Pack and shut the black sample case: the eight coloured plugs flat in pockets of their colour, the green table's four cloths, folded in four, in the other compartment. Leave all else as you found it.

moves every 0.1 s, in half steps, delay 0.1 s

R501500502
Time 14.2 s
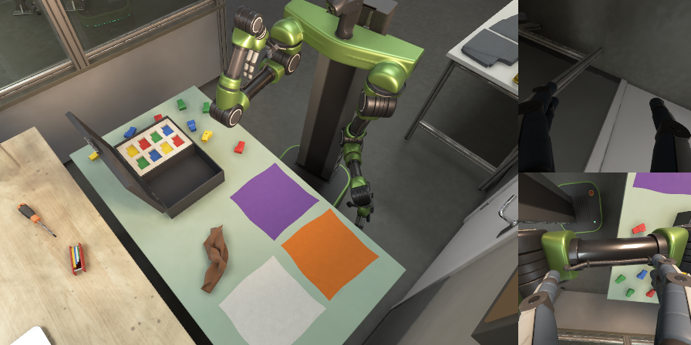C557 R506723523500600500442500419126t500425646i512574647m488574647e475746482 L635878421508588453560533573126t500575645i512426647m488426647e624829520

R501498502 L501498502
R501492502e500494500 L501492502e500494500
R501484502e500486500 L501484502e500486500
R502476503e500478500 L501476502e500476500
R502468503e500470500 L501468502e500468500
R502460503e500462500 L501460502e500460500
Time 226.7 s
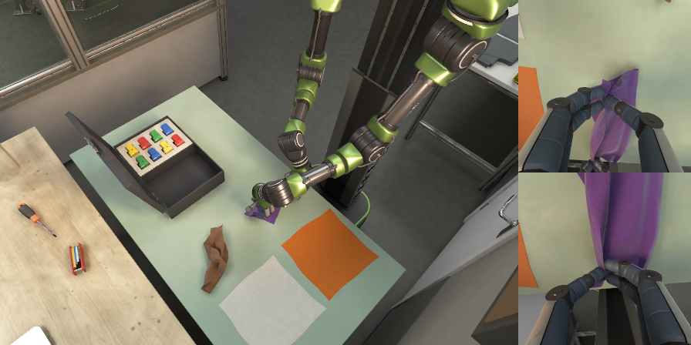C557 R548798429500600500433500574000t500492644i512509646m488509646e560733525 L511794399500600500433500574000t500508644i512492645m488493646e598724427

R521506499 L520508502
R528508500 L527512502
R532512499 L530516503
R532514499 L530520503
R531514497 L525524503
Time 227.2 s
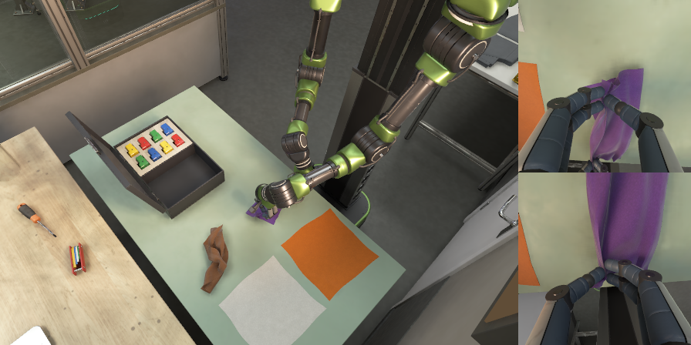C557 R551800429500600500433500574000t500492644i512509646m488509646e560734525 L515796400500600500433500574000t500508644i512492645m488493646e601725428

R529514499 L523526503
R527512498 L518522503
R521510499 L514518503
R513506499
L505506501
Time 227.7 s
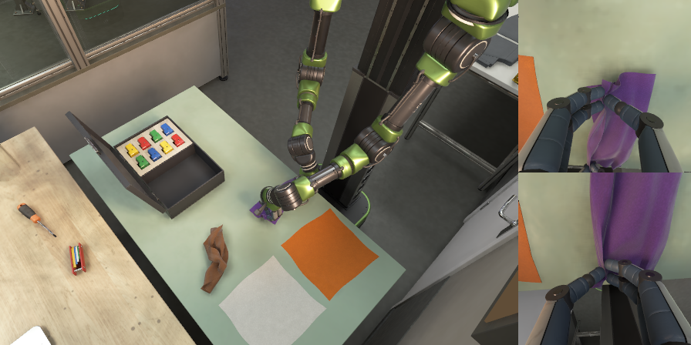C557 R557802428500600500433500574000t500492644i512509646m488509646e560734525 L519801400500600500433500574000t500508644i512492645m488493646e604726429

L503500501
R501500502
L501498502
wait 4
R502500503
hold
hold
R501498502
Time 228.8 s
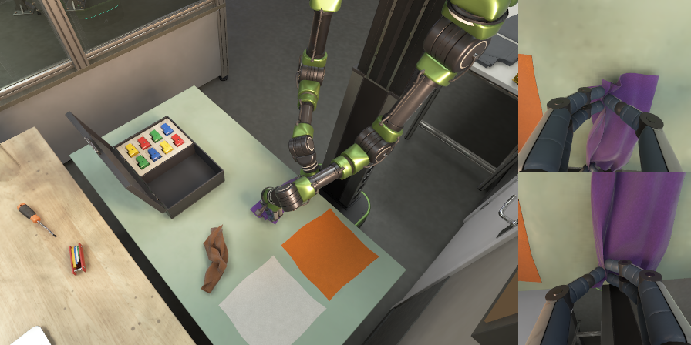C557 R558803428500600500433500574000t500492644i512509646m488509646e560734525 L519802400500600500433500574000t500508644i512492645m488493646e604727429

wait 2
R501508502 L501512502
R501514502 L501524502
R501516502 L501526502
R501512502 L501520502
hold
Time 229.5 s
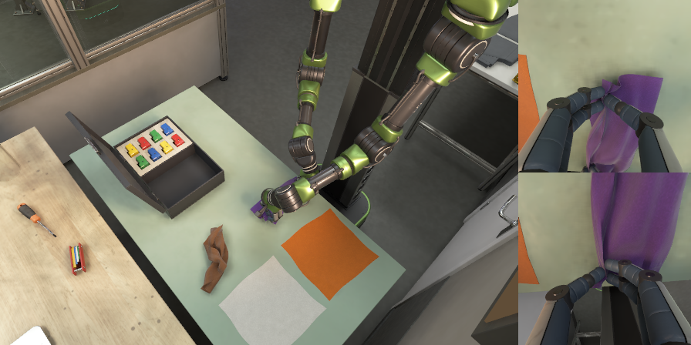C557 R558805429500600500433500574000t500492644i512509646m488509646e560734525 L519805400500600500433500574000t500508644i512492645m488493646e604726429

R501504502
hold
hold
hold
R503500498t500501500 L503500498m500501500
R507500496t500498501i500502501m500502500 L506500494t500503501i500498501m500498500
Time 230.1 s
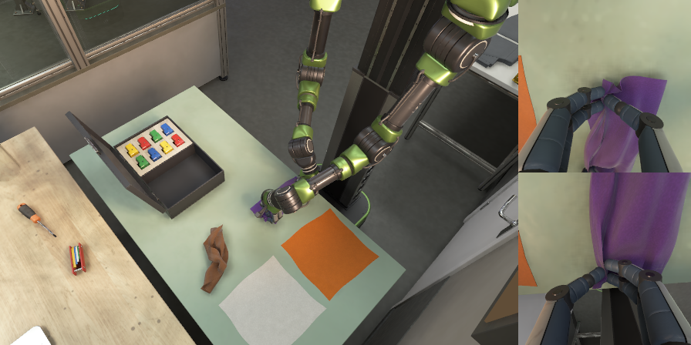C557 R558806428500600500433500574000t500492644i512508646m488509646e560733525 L519806400500600500433500574000t500508644i512492645m488493646e603726428

R510500494t500491501i500508501m500508500 L509500492t500510502i500492501m500491501
R509500492t500493501i500506501m500505501 L509498492t500508502i500494501m500493501
R509500492t500488501i500513501m500511501 L511498491t500514501i500489501m500488501
R509498492t500495500i500508500m500505500 L510500494t500508500i500496500m500496500
R509500492t500490500i500516500m500513500 L509500492t500516500i500490500m500490500
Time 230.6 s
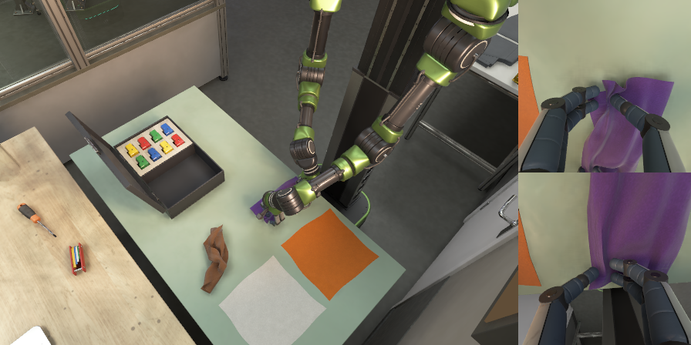C557 R559806427500600500433500574019t500481646i512518647m488517646e560733524 L521806398500600500433500574019t500519645i512483647m488483647e604726428

R509500492t500497500i500508500m500508500 L509500492t500509500i500496500m500496500
R509500492t500490500i500509500m500515500 L509500492t500516500i500489500m500489500
R510500494t500495500i500503500m500510500 L510500494t500509500i500494500m500494500
R510500494t500491500i500508500m500514500 L510500494t500513499i500491500m500491500
R509498495i500507500m500511500 L509498495i500494500m500494500
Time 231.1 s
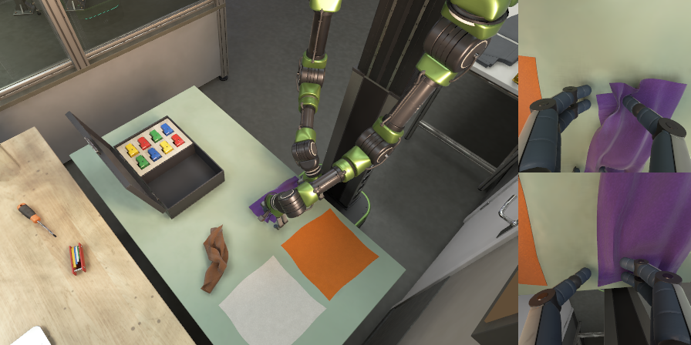C557 R561806425500600500433500574043t500471645i512530647m488532646e560733522 L522806396500600500433500574046t500536645i512472647m488473647e605726428

Lt500506500
Lt500498501
R502490499i500499500m500498500 L503490501t500493501
R500478500i500498500m500494500 L503478501t500492501
R501458502i500497500m500493500 L501456502
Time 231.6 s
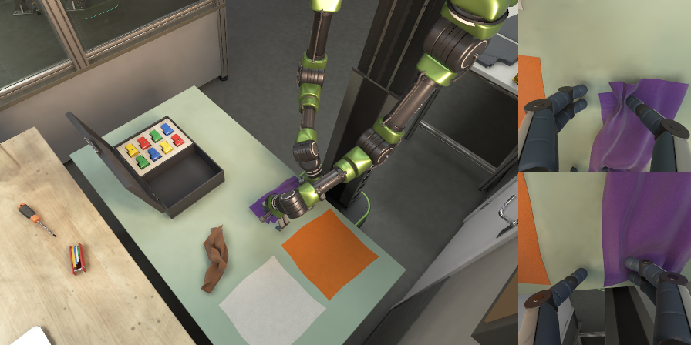C557 R562805424500600500433500574053t500466645i512535647m488538646e560733521 L523805396500600500433500574053t500537646i512467647m488467647e606727428

R501440502 L501440502
R501428502 L501428502t500499500
R501428502 L501426502
R502446503 L501446502
L501470502
